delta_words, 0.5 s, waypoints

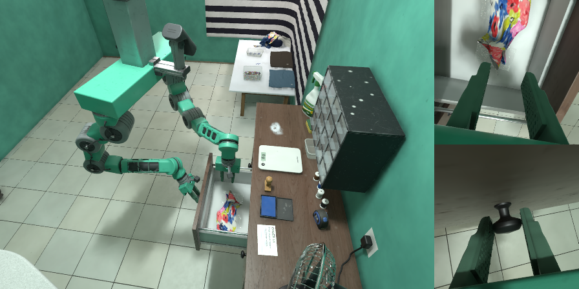R -114 1167 729, 52 79 -32, -14 -29 -95, 34. L 32 1011 735, -1 100 -8, -98 0 18, 40. Base. Camera 1820, -1 72 70, 100 2 0

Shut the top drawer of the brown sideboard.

R left 5 down 1 away 1 tipaway 0 close 34 L right 1 up 27 away 110 tipnear 5 tipleft 1
